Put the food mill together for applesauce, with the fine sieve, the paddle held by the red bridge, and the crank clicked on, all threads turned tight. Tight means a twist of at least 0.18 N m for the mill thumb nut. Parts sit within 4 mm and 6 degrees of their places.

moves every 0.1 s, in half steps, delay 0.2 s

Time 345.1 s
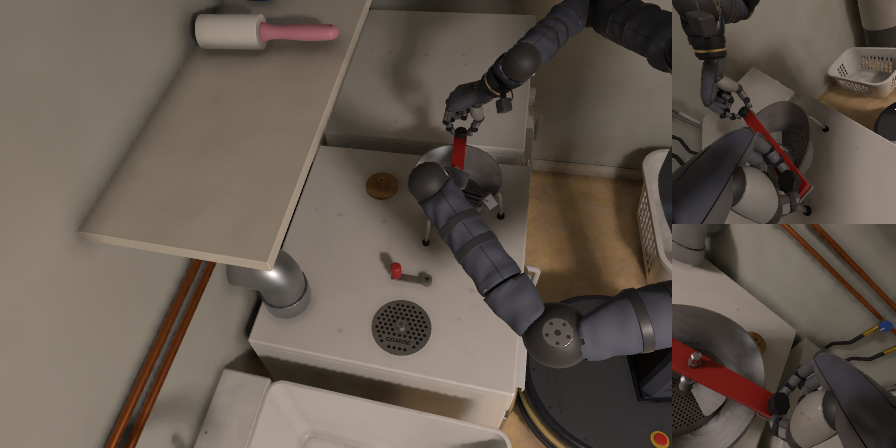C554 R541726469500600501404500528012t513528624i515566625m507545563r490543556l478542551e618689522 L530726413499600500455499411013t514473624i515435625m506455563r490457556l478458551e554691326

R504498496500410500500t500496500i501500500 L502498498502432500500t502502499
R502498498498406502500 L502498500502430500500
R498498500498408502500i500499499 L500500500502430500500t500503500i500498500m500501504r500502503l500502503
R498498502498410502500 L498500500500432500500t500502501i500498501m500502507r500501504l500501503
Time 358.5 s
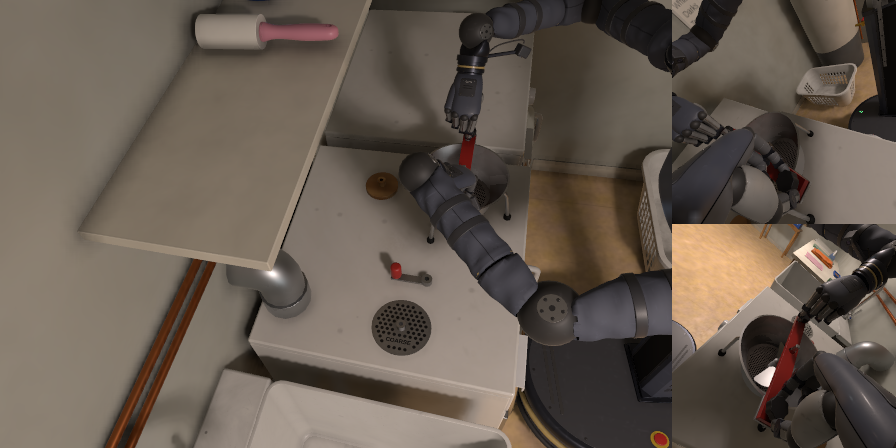C554 R545726468500600500470500405010t511527624i516559625m506545563r490542556l478542551e620688523 L532726414500600500428500430010t515471624i515436625m507455563r490457556l478458551e553687334

hold
hold
hold
Rt507526491i504477489 Lt504474490i505526489
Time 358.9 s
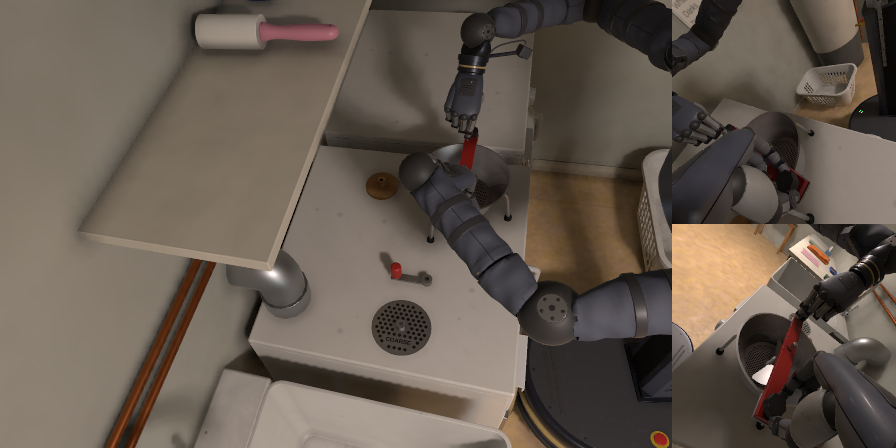C554 R545727468500600500468500405009t514528624i516558625m507545563r490543556l478542551e621688523 L532726414500600500428500430010t515471624i515436625m507455563r490457556l478458551e553687334

Rt502510498i501491497 Lt501490497i501510497
Rt499499500i499501500 Lt500501500i500499500
Rt499498500i498502500 Lt500502500i500498500
R500500500t500498500i500503500 Lt500502500i500497500
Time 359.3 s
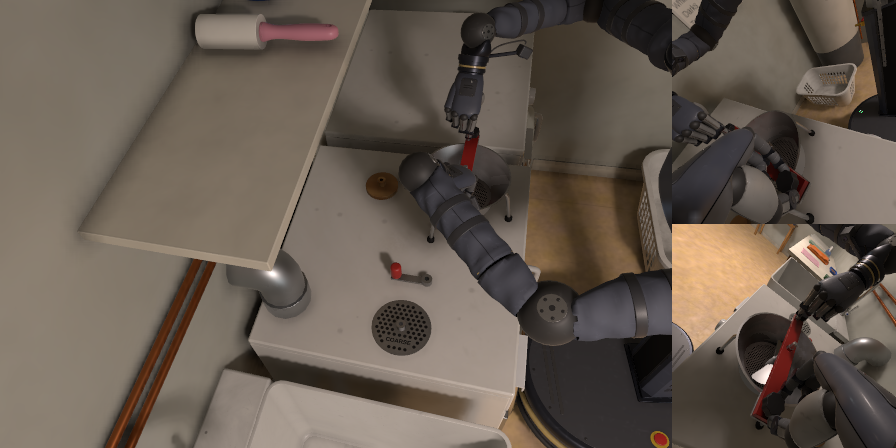C554 R545727468500600500468500405009t516527624i517558625m506545563r490543556l478542551e621688523 L532726414500600500428500430011t514471624i515436625m507455563r490457556l478458551e553687334

R498494500t500497500i500504500 L500496500t501500500i500499500
R498476500t500490500i499515500m500500502r500499502l500499501 L500478500t501505500i500495500m500500501r500501501l500500501
R500458500498504500500t500492500i499514500m500499507r500498506l501498505 L500458498502496498500i500496500m500501505r500502504l501502503
R498456508490518496500t501496500m500500506r500499505l500499504 L498450496502482492500m500501506l501502505
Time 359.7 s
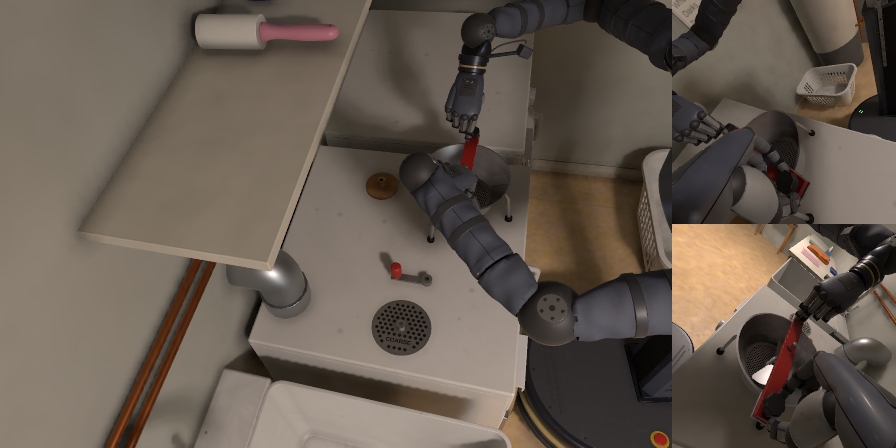C554 R545726468500600500468500405014t515524624i516562625m507545563r490543556l478542551e621688523 L532726414500600500428500430015t514474624i515433625m507455563r490457556l478458551e553687334

R492466520480532490500i500503500m500500506r500499503l500499503 L494452490504466486500t500501500m500500506r500501506l500501503
R486478530474542488500t500501500m500500505r500500502l501498503 L486466480504454484500i500499500m499500506l500500502
R482488536472546488500m500499505r500500502 L476484468504450480500m499501505r500500502l500500502e504506442
R482494540470548488500r500500502l501499502 L472504464506450480500r500500502
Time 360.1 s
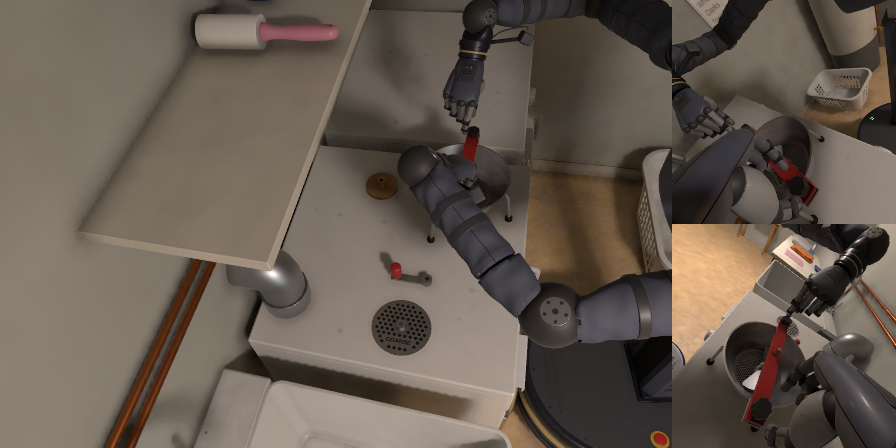C554 R544718469503600493456495410028t515517624i515575625m507544569r490541561l478540555e622685524 L532717413505600502438505421021t515478624i515429625m507456569r490459560l478460555e553685331

R482494540470548488500r500500502l500500501 L474520462506448480500m500500502r500500502l500500502
R482498540472548488500r500500502 L476530464506448480500r500500502
R484500540472548488500r500500502l500501501 L476534466506448480500r500500502l501500502
R484500540472550488500 L478536468506450480500
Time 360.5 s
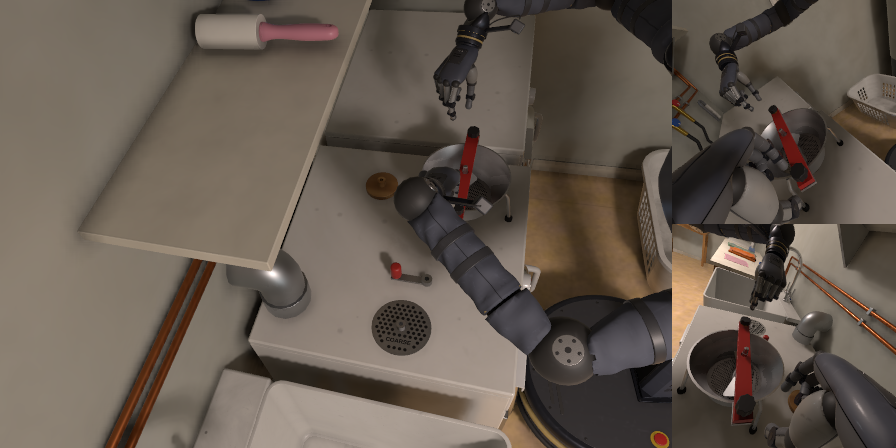C554 R540716477506595469427483434027t515518624i515575625m507543574r490541563l479538558e630682526 L527717406517598510474514405021t515478624i515428625m506457573r490459564l478460557e555688317

R484502540472548488500r500499501l500501501 L480538468506450480500r500501501e526524442
R486504540472548488500 L480540470506448480500
R486504538472548488500 L480542470504448480500l500501501
R486504538472548490500 L482542472504450480500
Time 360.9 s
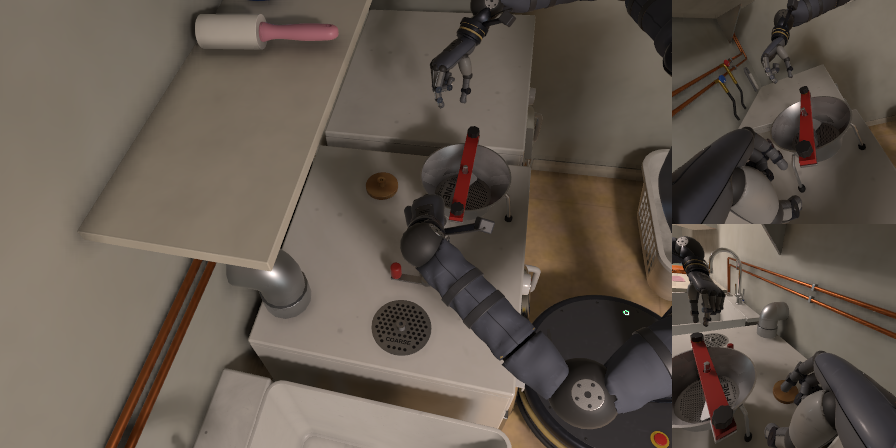C554 R536715485500586449407481468027t515518624i515575625m507543574r490541565l479539559e637678527 L522724399526594523514520403021t515478624i515428625m506457574r490459566l479460559e561695305

R486504538472548490500 L484542474506450482500
R488504534472544488500 L486544476506448482500
R488504530476540490500 L486544476506448480500
R490504526480534492500 L486544478506450480500e520502470
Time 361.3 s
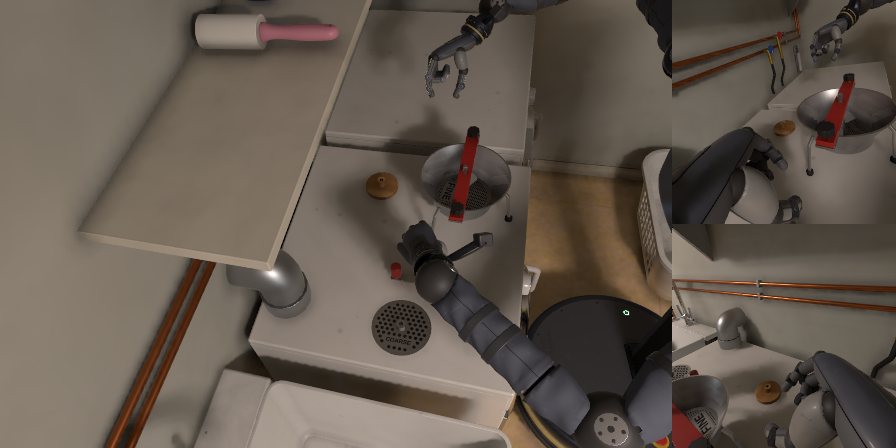C554 R532716493485574434401487507027t515518624i515575625m507543574r490540566l479539559e642673528 L518733394528589537552518417021t515478624i515428625m506457574r490460566l479461560e567700295

R492504520484528494500 L486544480504450480500
R494504516488522494500 L490542484504454482500
R496502512490516496500 L494540488504458484500
L496536492504462486500
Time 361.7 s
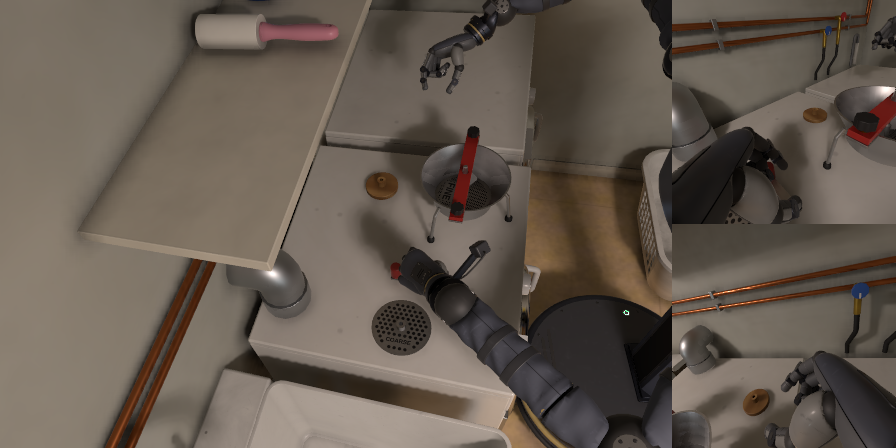C554 R530716498472564428406497534027t515518624i515575625m507543574r490540566l479539559e644670528 L515742390524583550581511443021t515478624i515428625m506457574r490460566l479461560e572701288

L496528496504468488500
R500500500 L498522498502476490500
L500516502502484492500
L500510502500492496500
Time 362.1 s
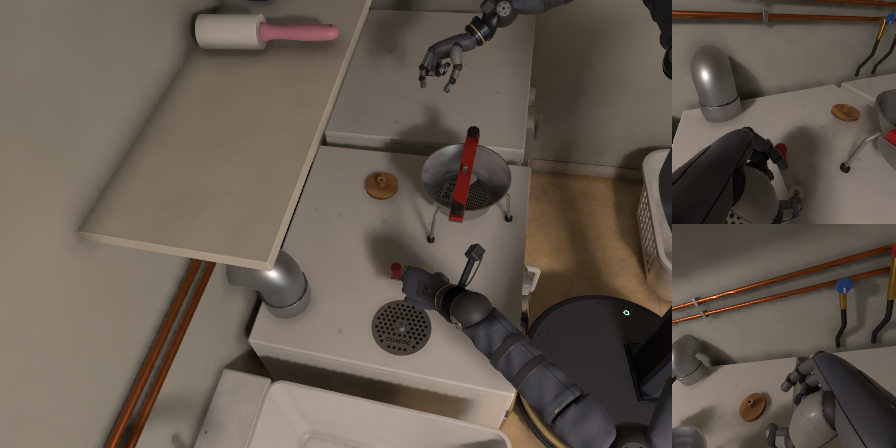C554 R529717500468561428409500541027t515518624i515575625m507543574r490540566l479539559e644670528 L514750388517579559595503468021t515478624i515428625m506457574r490460566l479461560e575705286

hold
R500500500500502500500
hold
hold
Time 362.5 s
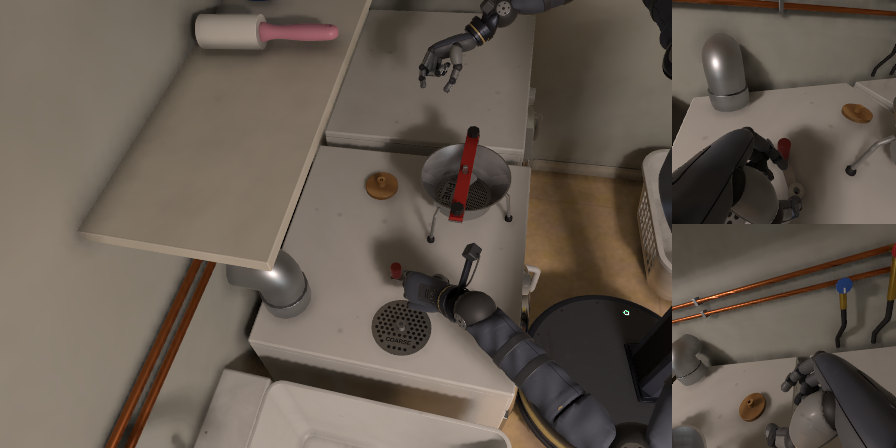C554 R529717500468561428409500541027t515518624i515575625m507543574r490540566l479539559e644670528 L514752388515578560597500475021t515478624i515428625m506457574r490460566l479461560e576707287

L502516506
L502534514
L504540516
L502536512t500496500i500504500
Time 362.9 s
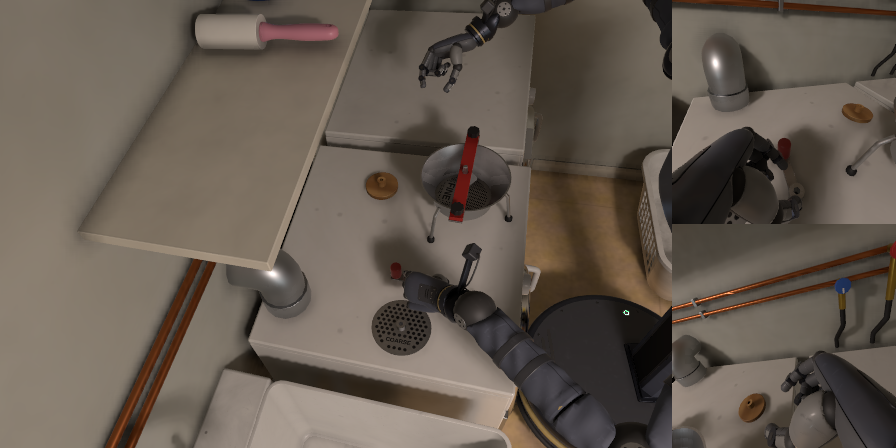C554 R529717500467561428409500542027t515518624i515575625m507543574r490540566l479539559e644670528 L514753389515578560597500475021t515478624i515428625m506457574r490460566l479461560e576708288

L502532510
L504528508t500496500i500504500
L502516506t500496500i500504500
L500504502500500502500i500504500
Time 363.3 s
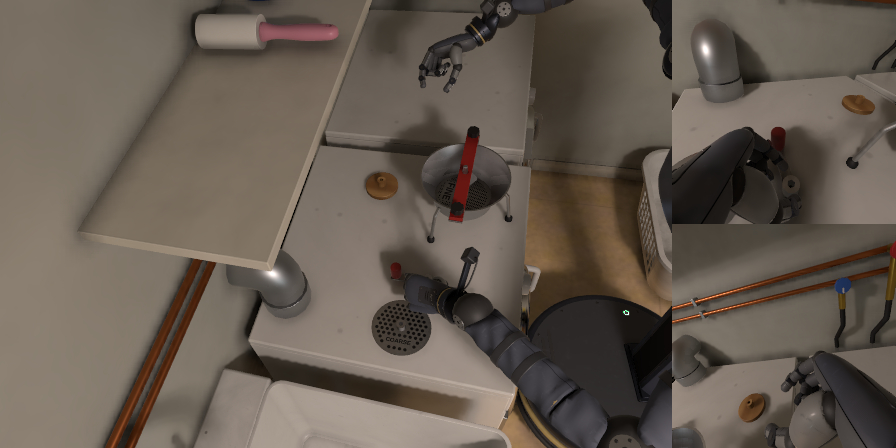C554 R529717500467561428409500541027t515518624i515575625m507543574r490540566l479539559e644670528 L514761392516578560597500475017t515476624i515431625m506457574r490460566l479461560e576712291

Lt500497500i500504500
Lt500497500i500505500
Lt500496500i500505500
Lt500501500i500505500
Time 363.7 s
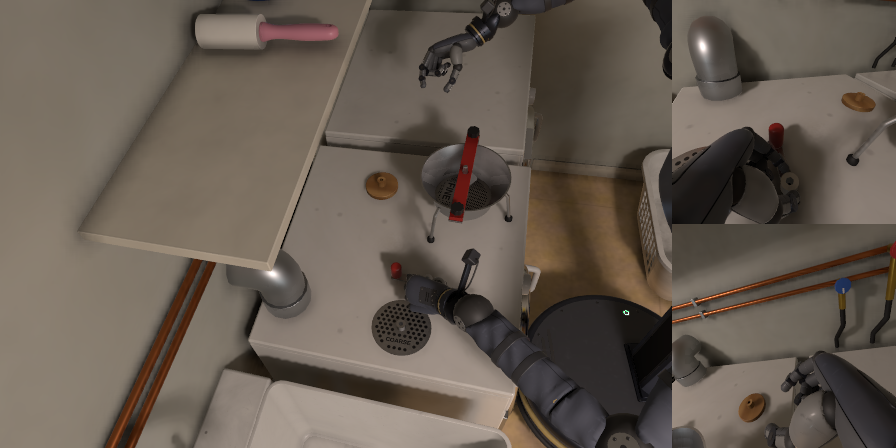C554 R529717500467561428409500541027t515518624i515575625m507543574r490540566l479539559e644670528 L514763392515578560597501475012t515472624i515434626m506457574r490460566l479461560e577713292

Li500507500
L500502500500500498500i501507500
L500500500t500495499i500504498
L502494500t501489498i501506497m500500498r500499498l500499498
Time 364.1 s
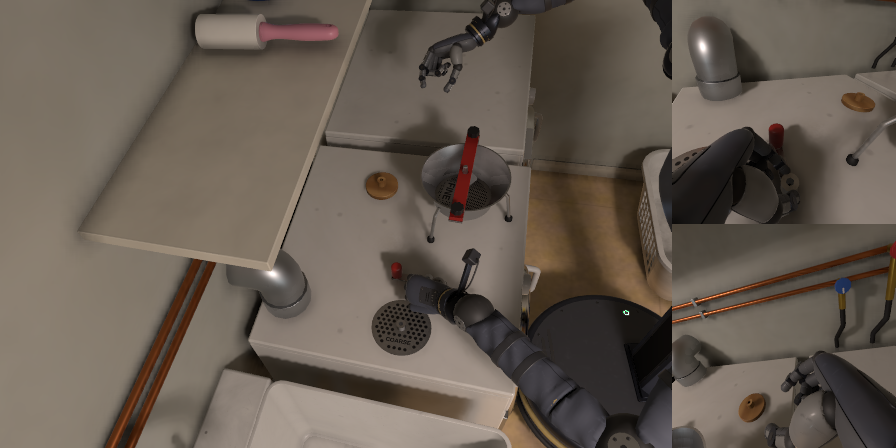C554 R529717500467561428409500541027t515518624i515575625m507543574r490540566l479539559e644670528 L514763392515578560597501475010t515472624i516438626m506456574r490460566l479461560e577713292

L502476500t501485497i501507497m500500497r500500497l501500497e494484492
L498456500t501492498i501505498r500500497l501499497
L498448500t500495499m500500497r500500497l501499497
L500450498t500494499i501509498m500500497r500500497
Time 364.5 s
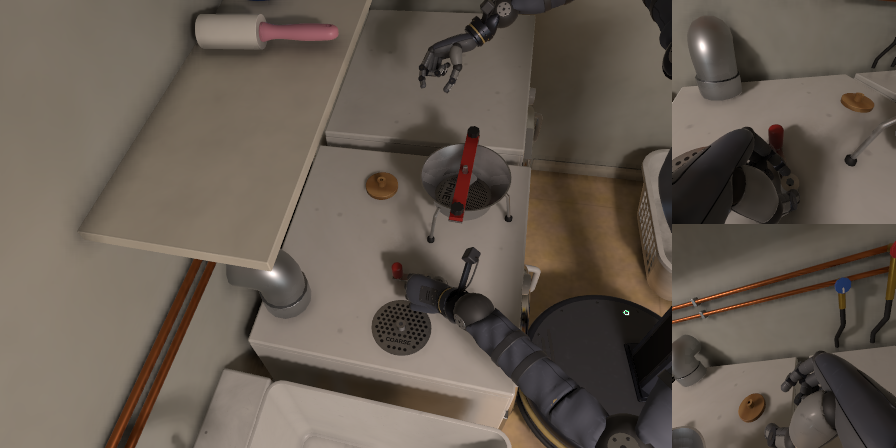C554 R529717500467561428409500541027t515518624i515575625m507543574r490540566l479539559e644670528 L515761392515578560597500475008t515470624i516439626m506456572r490460564l479461558e576712291

L500456498i501510497m500500497r500500497l500500498
L500466500t500491498i502510497m500500497r500500497l500500498
L500480500t500489497i502511496m500500497l500500498
Lt500488496i502511496m500500497r500499497l500499498
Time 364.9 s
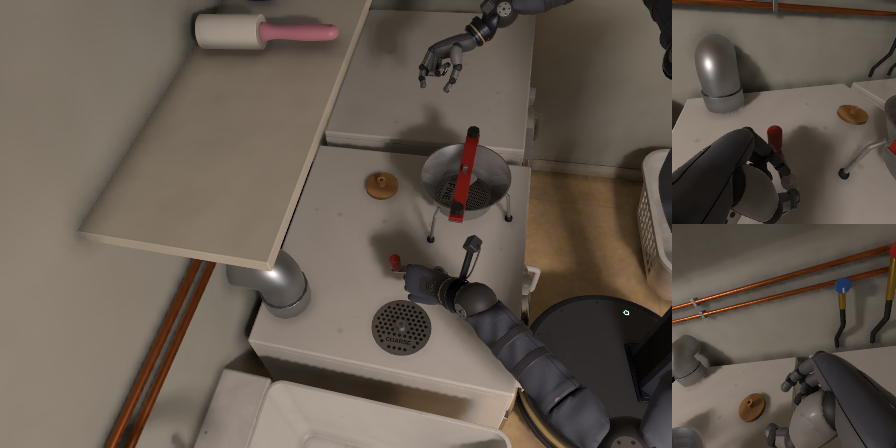C554 R529717500467561428409500541027t515518624i515575625m507543574r490540566l479539559e645670528 L515751392515578560597500475008t516470625i515439626m506456569r490460561l479460555e575708289

Lm500500497l500499498
Lt500489497i502512496m500500497
L500496500m500499498r499499499l500499499
L502478502500498500500
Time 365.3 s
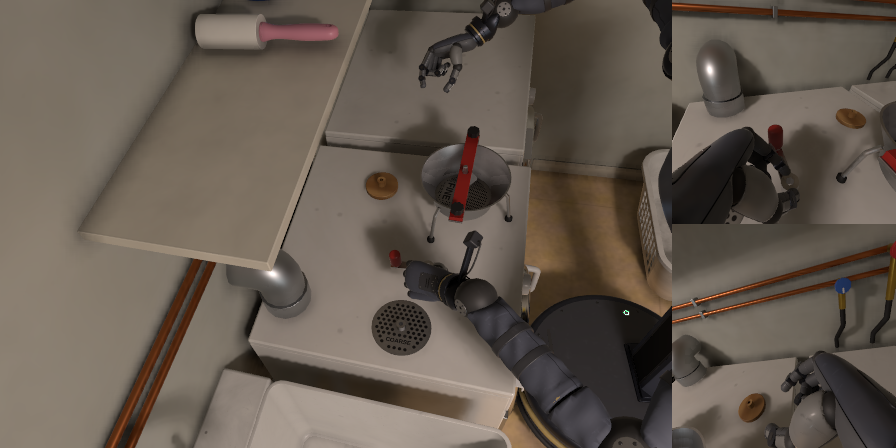C554 R529717500467561428409500541027t515518624i515575625m507543574r490540566l479539559e645670528 L515748392515578560597500475007t516470624i516439625m506456565r490459558l479459552e575707289

L504456504500494502500
L508432510500492502500m500500499r500499499l500500499
L514414520500490502500
L522408536498490502500e476478518
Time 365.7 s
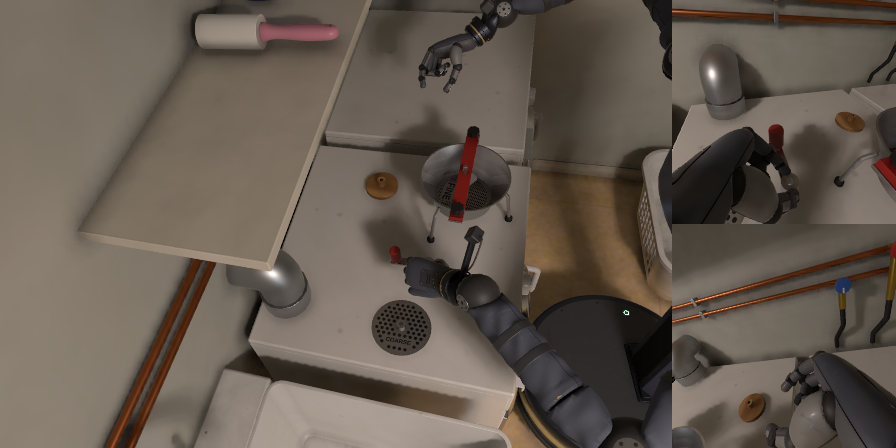C554 R529717500467561428409500541027t515518624i515575625m507543574r490540566l479539559e645670528 L515744393514578561597500477008t515470624i516439625m506455563r490458557l478458552e574706289

L528412548498488502500e468476532
L532418558500488504500e464482546
R500500500 L538428566500488504500e462486558
L541438574500488502500
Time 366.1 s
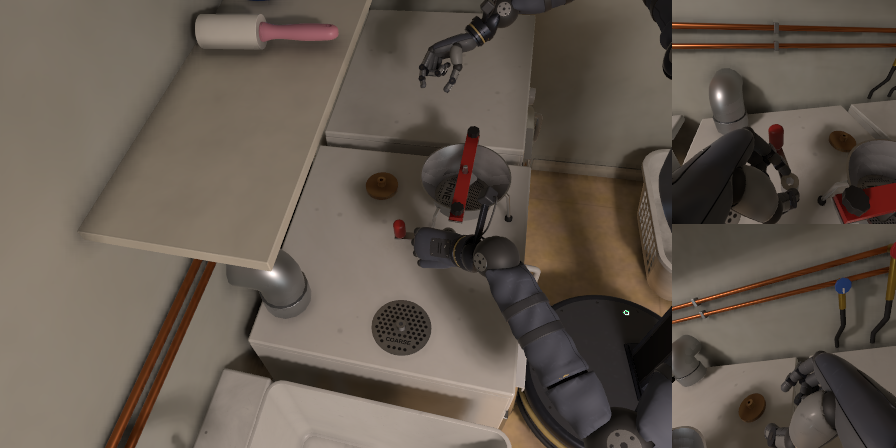C554 R529717500467561428409500541027t515518624i515575625m507543574r490540566l479539559e644670528 L519725400508579561599502485008t515470624i516439625m506455562r490458556l478458551e569702292

L543446580500488502500
L547460584498488502500
L549474588498488502500e471490602
L547494584500490502500e483498600
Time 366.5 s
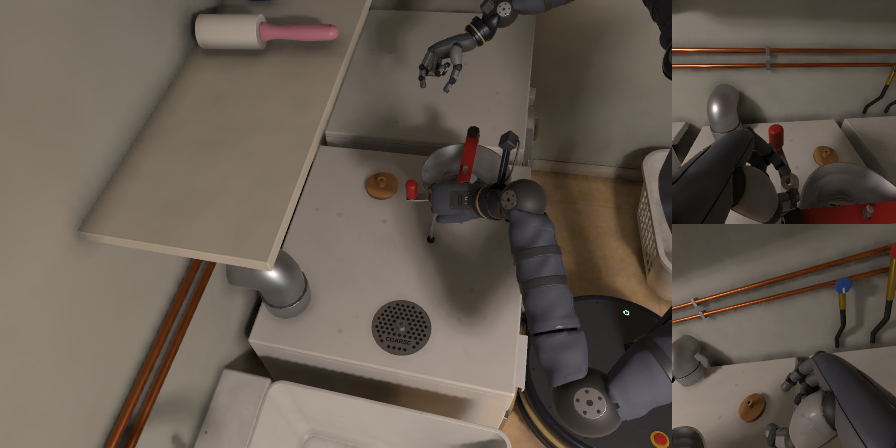C554 R529717500467561428409500541027t515518624i515575625m507543574r490540566l479539559e645670528 L527711415501579561600504494008t515470624i516439625m506455562r490458556l478458551e561699308

L543510576500490502500e493506590
L534528558500490502500e501514570
L524540540500492502500
L514542520
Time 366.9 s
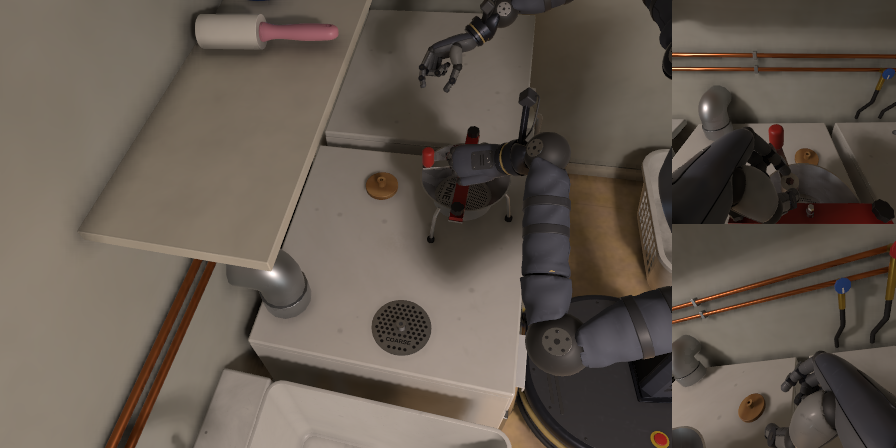C554 R529717500467561428409500542027t515518624i515575625m507543574r490540566l479539559e644670528 L537709434494579560600505503008t515470624i516439625m506455562r490458556l478458551e557699329

L506532508500496502500t501491498i501510497r500499500
L502518502t500495499i500507498m500500501
Lt500496499i500506499m500500502r500500501l501500502
Lm500501503r500501502l501501502
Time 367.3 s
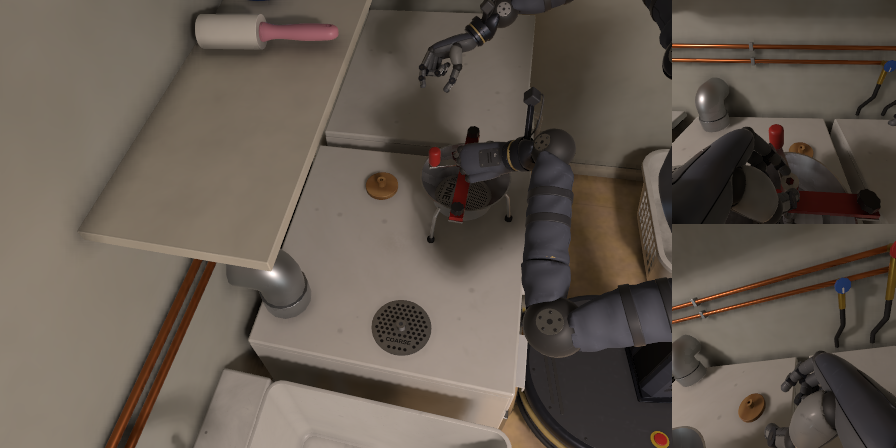C554 R529717500467561428409500541027t515518624i515575625m507543574r490540566l479539559e644670528 L540717439491580560600506507008t515470624i516439625m506455562r490457556l478458551e559703335

Lr500501503l501501502
L500500498i501507498m500500502
L500504498500498502500
L500508498498498504500
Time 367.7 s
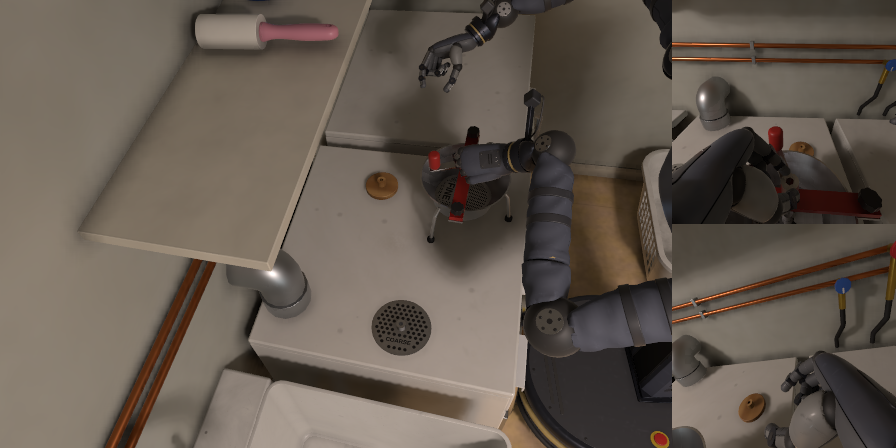C554 R529717500467561428409500541027t515518624i515575625m507543574r490540566l479539559e644670528 L540718440490579560599506508008t515470624i515438626m506456565r490458558l479459553e559704336

L500508500498498504500
L500508500500498504500
L500510500t500494499i501507498l500500501
L500510498t500492498i501508497r500500499l500499500
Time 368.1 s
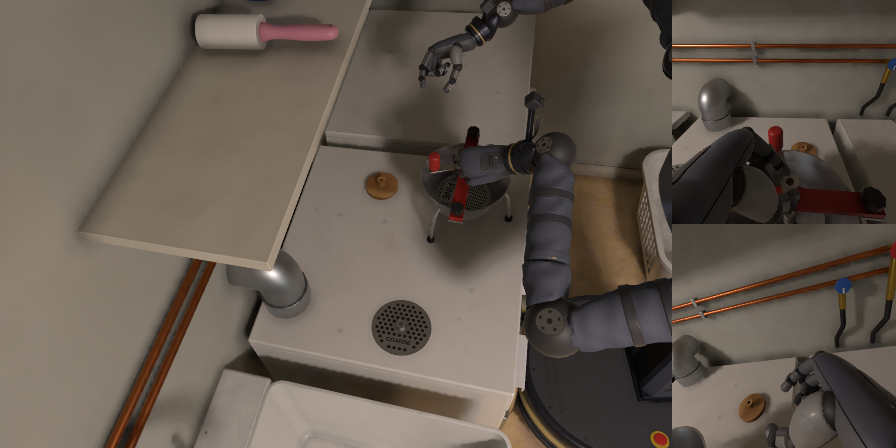C554 R529717500467561428409500541027t515518624i515575625m507543574r490540566l479539559e644670528 L540719439488580559599508509009t515470624i515438626m507456566r490458559l479459553e559705336

L500510498t500491498i502510497m500500499l500499499
L500510500t500490498i502511497m500500498r500499498l500499498
L500510500t500489497i502512496r500499498
L500508500m500499498e498498498
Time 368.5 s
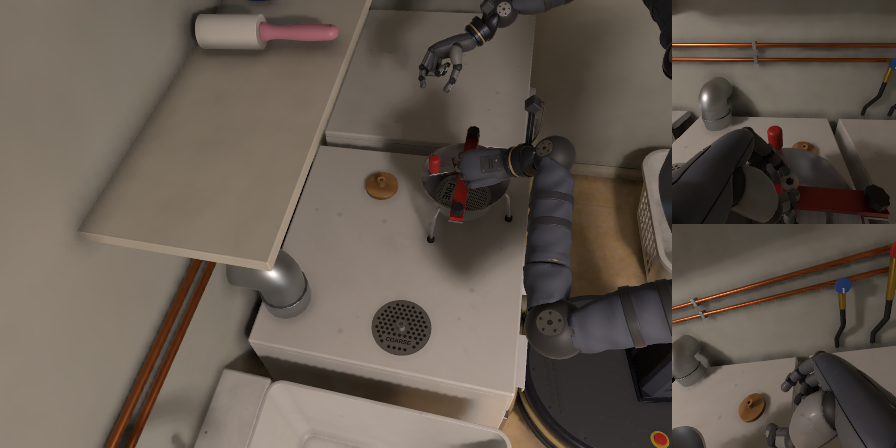C554 R529717500467561428409500541027t515518624i515575625m507543574r490540566l479539559e644670528 L540722439487579559599509510008t515470624i515439626m507456566r490458558l478459553e560706335

L500506498l500500499
Lr500500499
hold
L500498500
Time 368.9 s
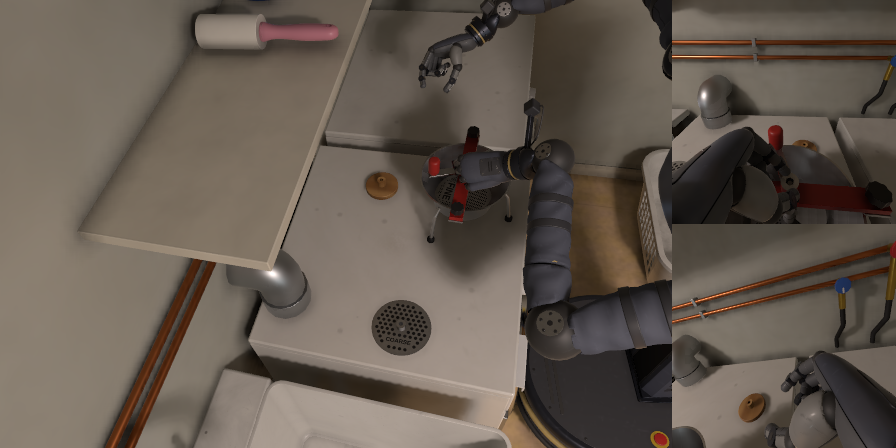C554 R529717500467561428409500541027t515518624i515575625m507543574r490540566l479539559e645670528 L540724439487579559599509510008t515470624i515439626m507455563r490457557l478458551e560706335

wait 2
L500502500t501482494i503519493l501500501
L500506500t502473490i505527488
L502508498i505528488
L500510498t502473489
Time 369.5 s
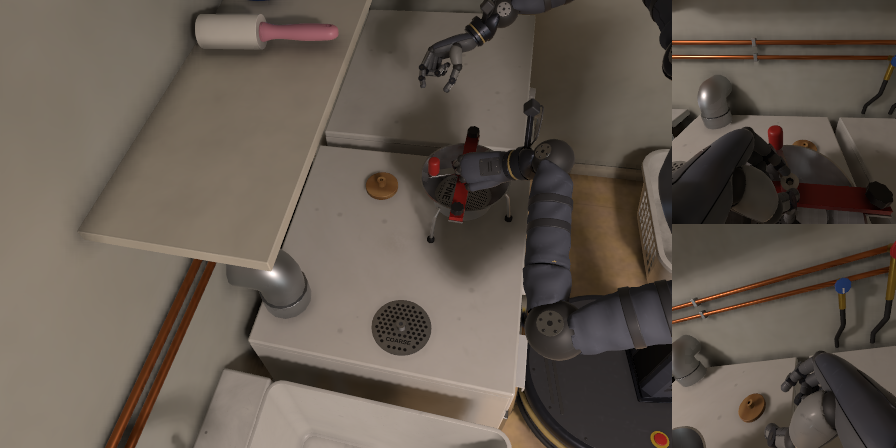C554 R529717500467561428409500541027t515518624i515575625m507543574r490540566l479539559e645670528 L539724439487579559599509510008t515470624i515439625m507455563r490457556l478458551e560706335

L500514500i505528487l500500499
L500518500
L500520500
L500524500
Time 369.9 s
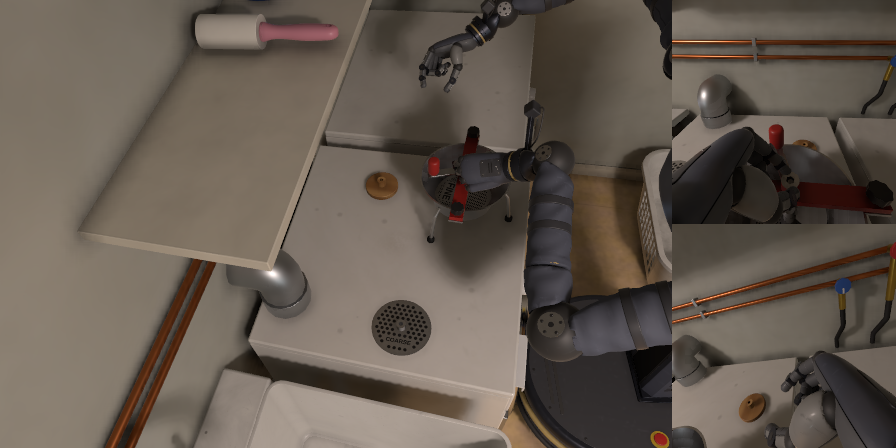C554 R529716500467561428409500541027t515518624i515575625m507543574r490540566l479539559e645670528 L540724439487579560599510510007t517468624i516439626m507455563r490457556l478458551e560707335

L500528500
L500532500
L498534500
L498536500
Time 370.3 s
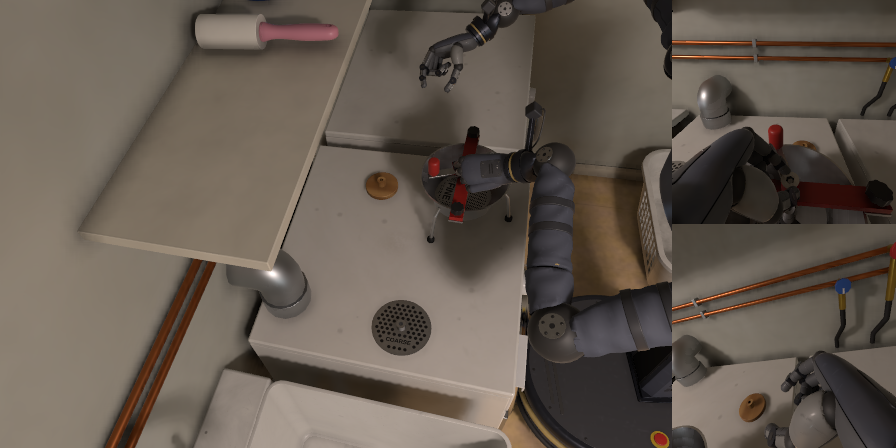C554 R529716499467561428409500541027t515518624i515575625m507543574r490540566l479539559e644670528 L540725439486578560599511510007t517468624i516439626m507455563r490457556l478458551e560708335

L496502502500500500500
L498502502496500496500
R496502502 L496504502
hold
